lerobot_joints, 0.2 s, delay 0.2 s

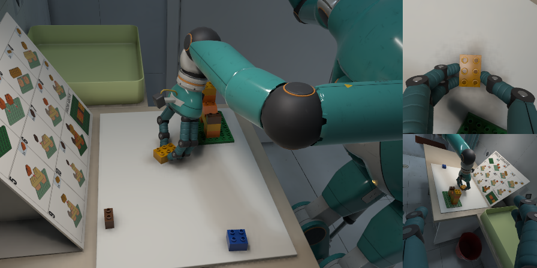R joints -5 60 87 121 -43 88 -145, 291 -392 302, 56 73 -38, 81 -40 42, 126, tips 0 -75 146, 12 74 147, -12 74 147. L joints 117 27 -78 87 -108 92 17, 536 -54 29, 28 11 -95, 36 -93 0, 27, tips 0 23 145, 12 -22 147, -12 -22 147. Torso joints 356. Base. Camera 695 657 586, -25 -78 -58, -96 26 6
{"right_j1.pos": -4.7, "right_j2.pos": 60.2, "right_j3.pos": 87.1, "right_j4.pos": 120.6, "right_j5.pos": -43.2, "right_j6.pos": 88.3, "right_j7.pos": -144.6, "right_grip.pos": 100, "right_thumb_x.pos": 0.0, "right_thumb_y.pos": -74.9, "right_thumb_z.pos": 145.6, "right_index_x.pos": 11.5, "right_index_y.pos": 73.6, "right_index_z.pos": 146.7, "right_middle_x.pos": -11.5, "right_middle_y.pos": 73.6, "right_middle_z.pos": 146.7, "left_j1.pos": 116.7, "left_j2.pos": 26.7, "left_j3.pos": -78.0, "left_j4.pos": 87.1, "left_j5.pos": -107.6, "left_j6.pos": 91.9, "left_j7.pos": 17.1, "left_grip.pos": 22, "left_thumb_x.pos": 0.0, "left_thumb_y.pos": 22.6, "left_thumb_z.pos": 145.3, "left_index_x.pos": 11.5, "left_index_y.pos": -22.1, "left_index_z.pos": 146.7, "left_middle_x.pos": -11.5, "left_middle_y.pos": -21.7, "left_middle_z.pos": 146.6, "t1.pos": 355.9, "forward.pos": 0.0, "left.pos": 0.0, "turn_left.pos": 0.0}

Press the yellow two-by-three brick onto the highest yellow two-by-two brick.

{"right_j1.pos": -4.7, "right_j2.pos": 60.2, "right_j3.pos": 87.1, "right_j4.pos": 120.6, "right_j5.pos": -43.2, "right_j6.pos": 88.3, "right_j7.pos": -144.6, "right_grip.pos": 100, "right_thumb_x.pos": 0.0, "right_thumb_y.pos": -74.9, "right_thumb_z.pos": 145.6, "right_index_x.pos": 11.5, "right_index_y.pos": 73.6, "right_index_z.pos": 146.8, "right_middle_x.pos": -11.5, "right_middle_y.pos": 73.6, "right_middle_z.pos": 146.8, "left_j1.pos": 117.6, "left_j2.pos": 27.5, "left_j3.pos": -77.3, "left_j4.pos": 88.3, "left_j5.pos": -106.8, "left_j6.pos": 92.2, "left_j7.pos": 15.1, "left_grip.pos": 8, "left_thumb_x.pos": 0.0, "left_thumb_y.pos": -1.4, "left_thumb_z.pos": 135.3, "left_index_x.pos": 11.5, "left_index_y.pos": -3.9, "left_index_z.pos": 139.6, "left_middle_x.pos": -11.5, "left_middle_y.pos": -2.7, "left_middle_z.pos": 139.6, "t1.pos": 355.9, "forward.pos": 0.0, "left.pos": 0.0, "turn_left.pos": 0.0}
